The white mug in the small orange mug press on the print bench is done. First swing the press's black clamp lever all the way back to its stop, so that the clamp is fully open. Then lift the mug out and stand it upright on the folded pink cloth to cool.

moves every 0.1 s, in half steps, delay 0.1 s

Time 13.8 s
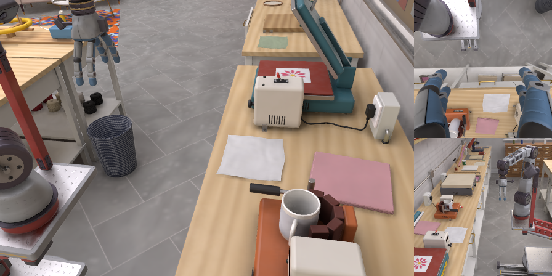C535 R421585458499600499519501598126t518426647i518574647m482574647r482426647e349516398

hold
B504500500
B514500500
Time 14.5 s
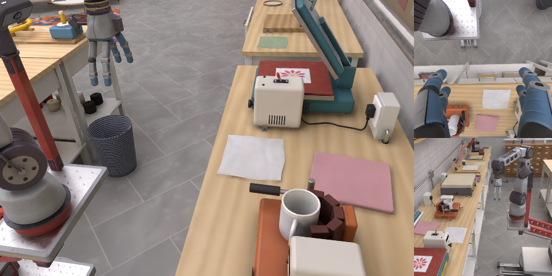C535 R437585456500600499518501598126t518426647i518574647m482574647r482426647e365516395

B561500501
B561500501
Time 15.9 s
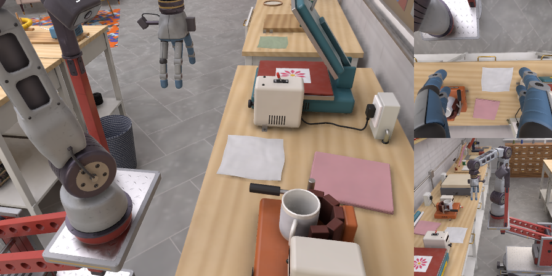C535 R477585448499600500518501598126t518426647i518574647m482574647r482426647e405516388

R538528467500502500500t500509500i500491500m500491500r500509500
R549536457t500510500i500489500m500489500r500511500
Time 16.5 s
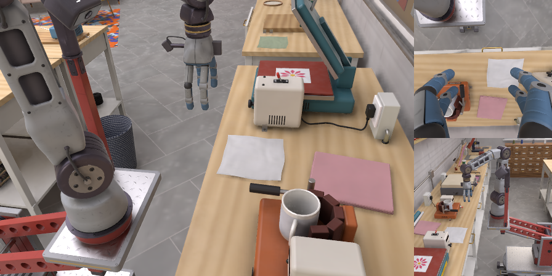C535 R495598433499600500519500598097t518442647i518556647m482556647r482444647e411514396

R566548445t500500501i500495500m500495500r500505500
R566548443497502499500t500511501i500474499m500474499r500526499
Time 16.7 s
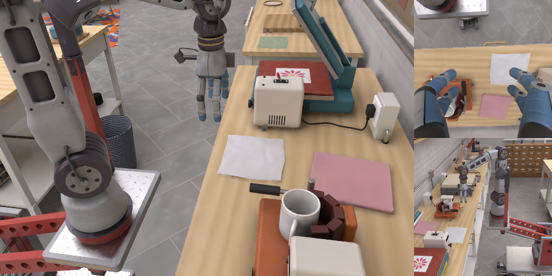C535 R502603427499600500520500598094t518445647i518554647m482554647r482446647e416514399

R566548443497504499500t500498500i500499500m500499500r500501500
R566548445t500501499
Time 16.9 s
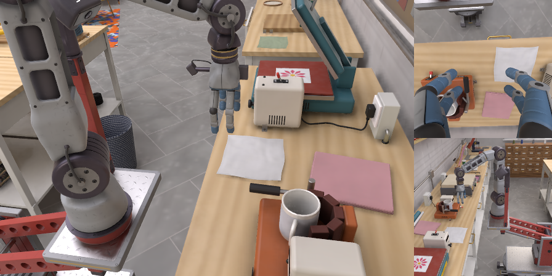C535 R510609420499600500521500598076t518450648i518541647m482541647r482459647e423514401

R566548445499502498500t500500499i500509500m500509500r500491500
R566546445t500501499i500506499m500506499r500494499
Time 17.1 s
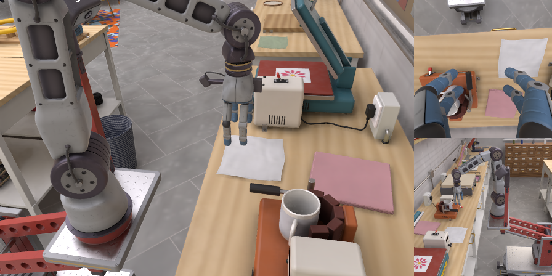C535 R517614414499600500522500598088t518447647i518551647m482551647r482449647e431515401

R557540450499502498500
R548534459
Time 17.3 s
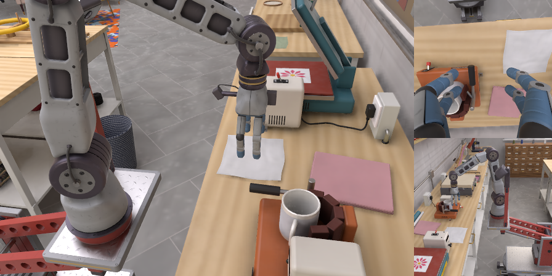C535 R524619409499600500523500597089t518448647i518552647m482552647r482448647e438516401

R534524470i500501500m500501500r500499500
R523518480
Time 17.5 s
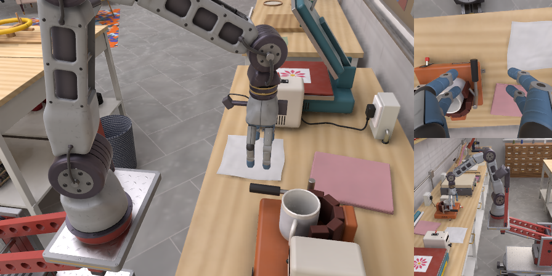C535 R527621406500600500523500597090t518447647i518553647m482553647r482447647e441516401

R510508491
R504502499
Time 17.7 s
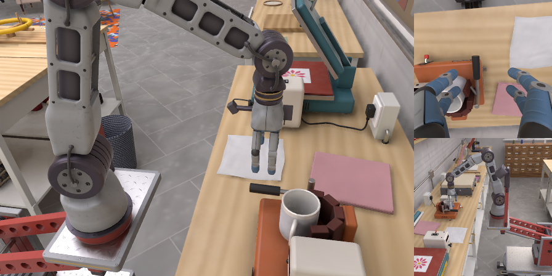C535 R529623404500600500523500597090t518447647i518553647m482553647r482447647e444517401

hold
hold
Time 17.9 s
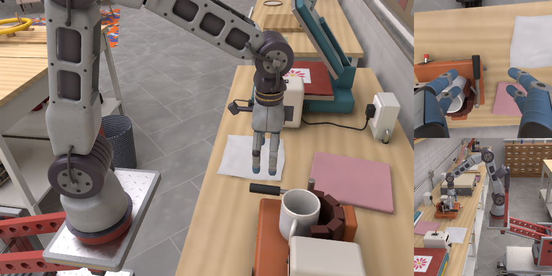C535 R529623404500600500523500597090t518447647i518553647m482553647r482447647e445517401

hold
hold
R500520500
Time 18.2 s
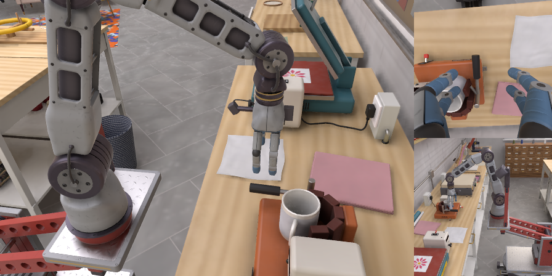C535 R529623404500600500523500597090t518447647i518553647m482553647r482447647e445517401

R499542503
R499562504
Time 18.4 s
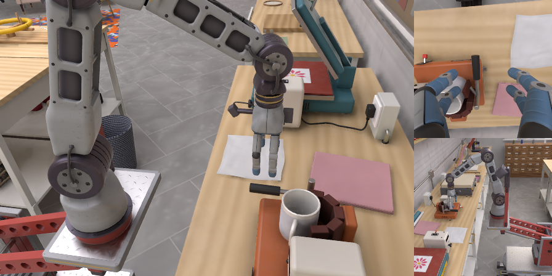C535 R529627404500600500523500597090t518447647i518553647m482553647r482447647e447518401

R499574504
R499576503
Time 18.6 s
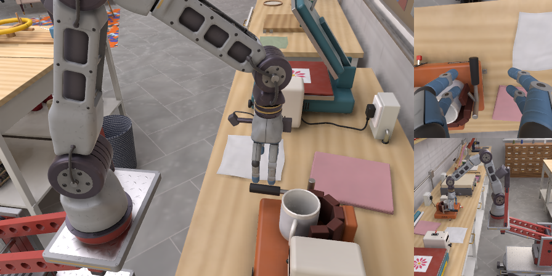C535 R529633405500600500523500597090t518447647i518553647m482553647r482447647e449518401

R499566503500502500500
R504548513500508500500
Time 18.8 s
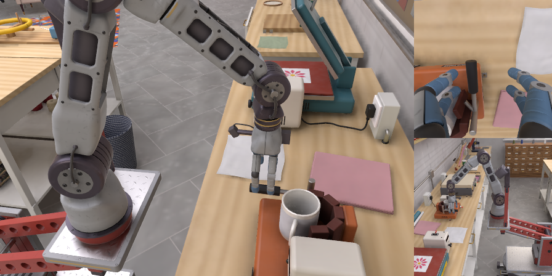C535 R529641405500600500523500597090t518447647i518553647m482553647r482447647e453520401

R510532524500514500500
R516516531500524500500
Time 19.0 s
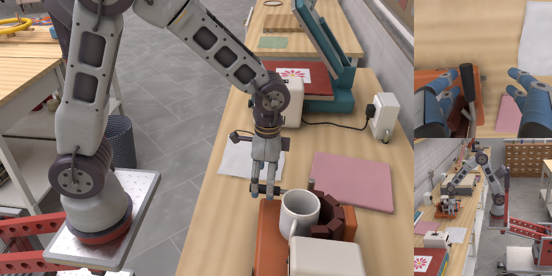C535 R530646407500600500527500596090t518447647i518553647m482553647r482447647e457521402

R521504531502532499500
R524500530502536499500
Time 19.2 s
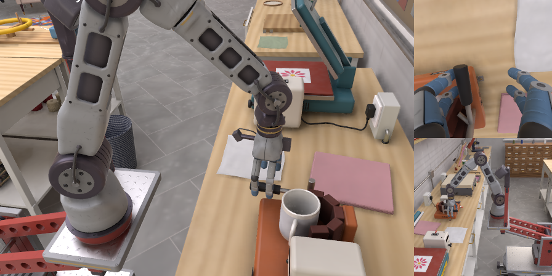C535 R532647410500600500537500593092t518446646i518553647m482553647r482447647e460522403

R528500529500538500500
R529500526500538500500t500502500
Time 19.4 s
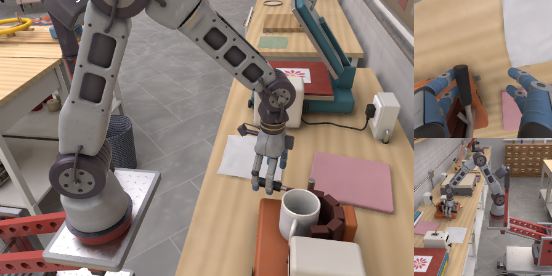C535 R534647413500600500549500587092t518446646i518553647m482553647r482446647e462523404

R531500524501536497500
R530500520502534499500t500503501
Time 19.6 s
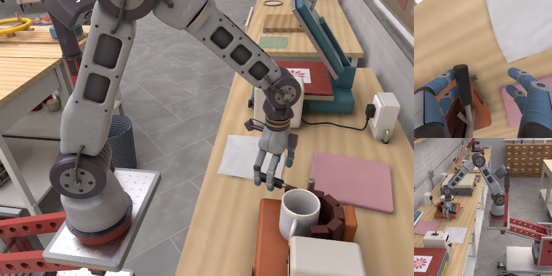C535 R538647417500600500564500577092t518446646i518553647m482553647r482446647e465525406

R528500516500532500500
R523500512500526500500
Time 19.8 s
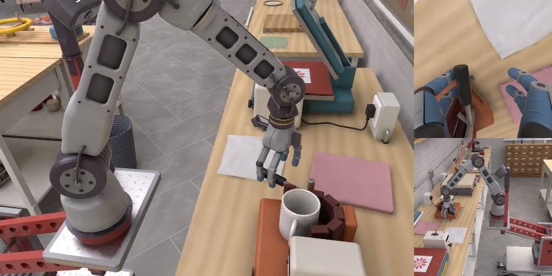C535 R541647418500600500571500571091t518446647i518553647m482553647r482446647e467526407

R520500508500520500500t500503500
R519500507500516500500
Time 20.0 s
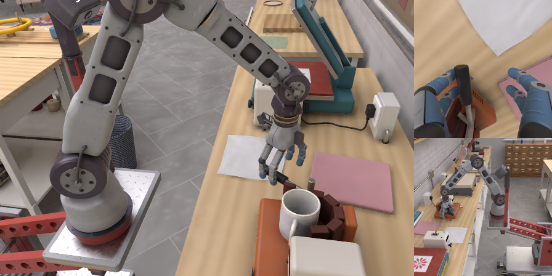C535 R544647419500600500578500563091t518446647i518553647m482553647r482446647e469527408

R517500507500516500500
R519500507501518497500
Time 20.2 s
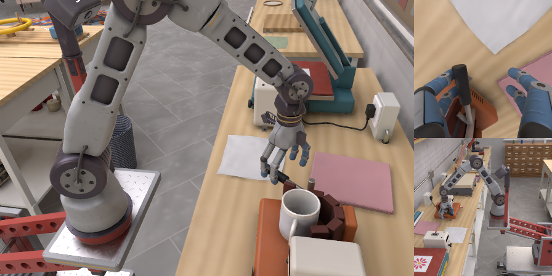C535 R545647420499600500582501558095t518442646i518553647m482553647r482445647e471528408

R520500508501516497500t500508501r500503500
Ri500496500m500496500r500505500
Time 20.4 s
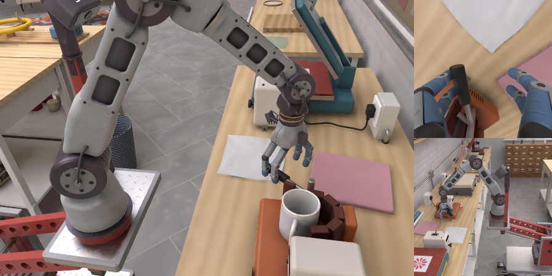C535 R547647420500600500585500553099t518439646i518553647m482553647r482443646e471528408

R508500506500504500500t500515501i500490500m500489500r500512501
Rt500521501i500482500m500482500r500520501
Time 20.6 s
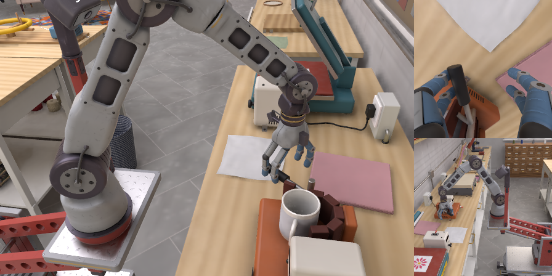C535 R547647420499600500586501552096t518438646i518550647m482550647r482443646e472529408

Rt500523501i500482500m500482500r500523501
R504498505501498497500t501516501i500493500m500493500r500515501
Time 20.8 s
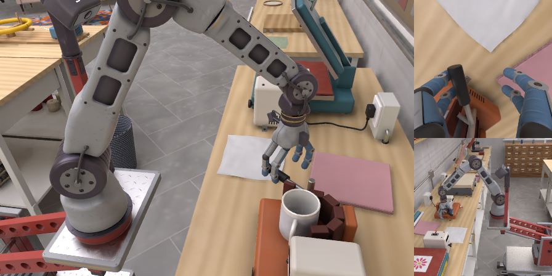C535 R546647420499600499586501552083t518440646i518539647m482538647r482445646e472529408

R496494501501488497500t500504501i500505500m500505500r500503500
R487488498501480497500t500497500i500512500m500512500r500497500
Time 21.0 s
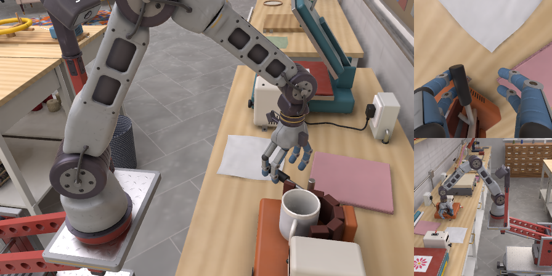C535 R546647420499600500583501555078t518443646i518537647m482537647r482446647e471528408

R484470497t500495499i500511500m500511500r500496499
R488448495500500500500t500494499i500508500m500507500r500496499
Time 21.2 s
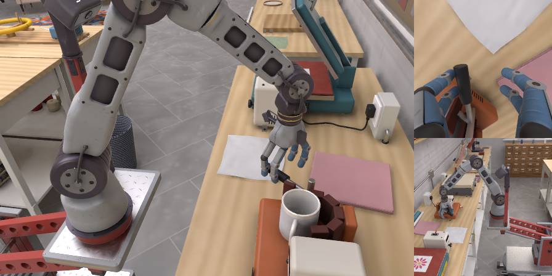C535 R544644420500600500580500560089t518440646i518545647m482545647r482445647e468526408

R494426494500510500500t500496500i500509500m500509500r500495500
R498412486500518500500t500500501i500510500m500511500r500497500
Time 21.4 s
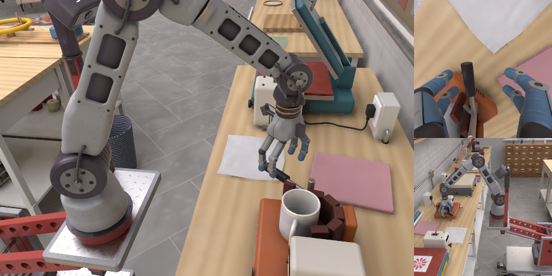C535 R543636419500600500582500557096t518437645i518549647m482548647r482442646e463524407

R500416462500524500500t500503501r500499501
R504434434500524500500t500505500r500502500
